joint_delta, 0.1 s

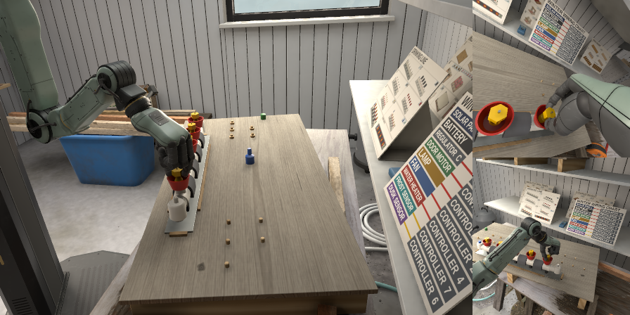R joints 42 -4 127 -2 -85 3, 418 -284 848, 1 0 -100, 71 -70 1, 8, tips 13 37 149, 26 74 150, 8 54 83, -14 50 75. Torso joints 619. Base. Camera 396 -1098 1264, 19 88 -44, 97 -24 -7

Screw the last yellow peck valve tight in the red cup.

R499500501499499501492t510509497i497492497m500500500r500499500 B500500500
